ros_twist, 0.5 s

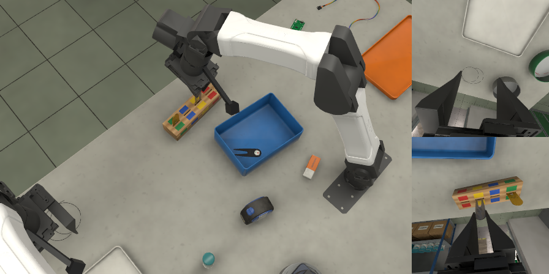R 466 -156 97, 27 2 -96, -4 100 0, 21. L 398 297 134, 2 -4 -100, -6 100 -4, 75. Camera 123 165 922, 28 -28 -92, -71 -71 0

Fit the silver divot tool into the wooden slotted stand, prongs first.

right_twist: {linear: {x: 0.000, y: 0.000, z: -0.038}, angular: {x: 0.00, y: 0.00, z: 0.00}}
right_gripper: {position: 0.016}
left_twist: {linear: {x: 0.000, y: 0.000, z: 0.000}, angular: {x: 0.00, y: 0.00, z: 0.00}}
left_gripper: {position: 0.075}
